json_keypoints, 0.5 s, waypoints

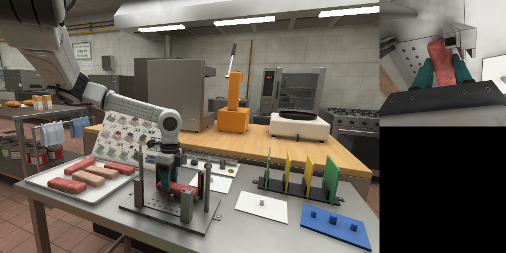R 693 -29 50, 0 0 -100, 100 5 0, 42. Base. Camera 159 -352 400, 88 41 -22, 43 -90 3
{"arm": {"points": [693.9, -29.6, 170.4, 662.3, -30.7, 50.5, 724.5, -27.7, 50.3]}, "base": [0.0, 0.0, 0.000]}

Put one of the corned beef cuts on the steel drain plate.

{"arm": {"points": [692.7, -29.5, 162.9, 654.2, -31.2, 43.0, 730.4, -27.4, 42.8]}}
